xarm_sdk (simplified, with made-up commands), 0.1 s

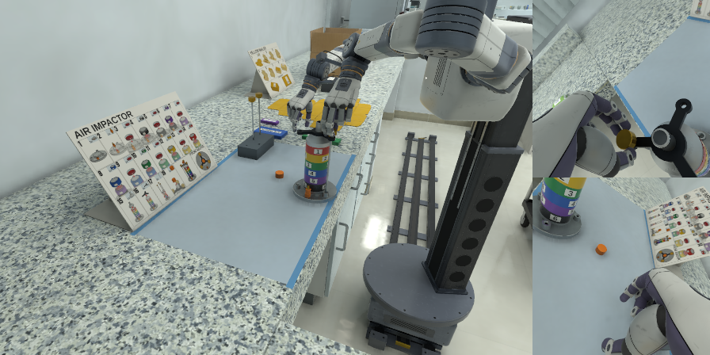R 540 -109 114, 0 0 -100, 66 75 0, 37, tips 15 11 125, 15 82 125, 6 44 74, -10 40 66, -21 39 60. L 468 226 233, 0 0 -100, -48 -88 0, 24, tips 15 -27 124, 24 -66 126, 7 -66 125, -10 -41 66, -21 -39 59. Base. Camera 594 1094 567, 6 -87 -49, -100 -6 0
right.set_servo_cartesian([539.6, -109.3, 113.7, 179.8, -0.1, 138.9])
right.set_gripper_position(326)
right.move_thumb(14.6, 11.2, 124.6)
right.move_index(14.6, 82.3, 125.3)
right.move_middle(6.2, 43.7, 74.2)
right.move_ring(-10.0, 40.3, 65.9)
right.move_little(-21.1, 39.4, 59.8)
left.set_servo_cartesian([467.8, 226.3, 233.0, -179.9, 0.0, -28.4])
left.set_gripper_position(210)
left.move_thumb(15.5, -27.5, 124.3)
left.move_index(24.2, -66.0, 125.7)
left.move_middle(6.6, -66.5, 125.5)
left.move_ring(-9.7, -40.6, 65.8)
left.move_little(-21.3, -39.4, 59.2)
base.move(0.0, 0.0, 0.0)

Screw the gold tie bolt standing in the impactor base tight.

right.set_servo_cartesian([539.7, -109.4, 113.6, 179.8, -0.1, 138.9])
right.set_gripper_position(325)
right.move_thumb(14.6, 11.3, 124.6)
right.move_index(14.7, 82.3, 125.3)
right.move_middle(6.2, 43.7, 74.3)
right.move_ring(-10.0, 40.2, 65.4)
right.move_little(-21.7, 39.5, 59.4)
left.set_servo_cartesian([467.9, 226.2, 231.9, -179.9, 0.1, -28.4])
left.set_gripper_position(62)
left.move_thumb(16.5, -41.5, 120.3)
left.move_index(23.2, -60.0, 123.7)
left.move_middle(5.6, -60.5, 123.5)
left.move_ring(-9.7, -40.6, 62.8)
left.move_little(-21.3, -39.4, 56.2)
